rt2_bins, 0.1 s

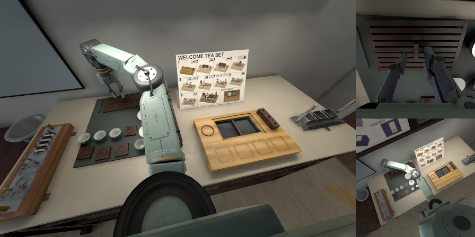R 853 226 80, 0 -6 -100, 4 -100 7, 34. Base. Head -11 50. Camera 231 -15 529, 63 -12 -77, -19 -98 0

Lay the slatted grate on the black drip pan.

0 128 128 122 128 128 128 184 128 128 128 128 128
